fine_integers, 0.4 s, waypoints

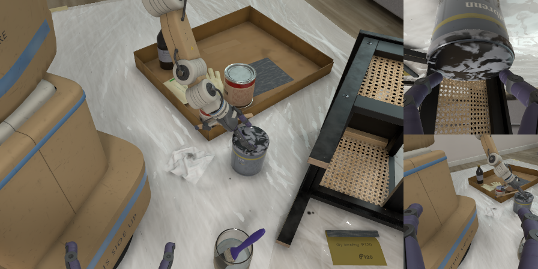R 406 -103 438, -48 85 -20, 88 45 -18, 126, tips 0 -74 146, 0 74 147. L 470 456 149, 58 29 -76, -45 89 0, 77, tips 0 47 146, 0 -47 147. Camera 597 -248 942, -25 61 -75, 92 39 0
40620,-10285,43758,-10589,-14732,-6272,12610,0,-7437,14613,0,7361,14675,46963,45584,14885,-5613,23758,2079,7736,0,4732,14613,0,-4664,14667

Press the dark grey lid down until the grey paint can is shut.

40595,-10302,43778,-10586,-14720,-6269,12610,0,-7436,14613,0,7360,14675,46930,45535,13714,-5610,23761,2077,7763,0,4760,14668,0,-4730,14663
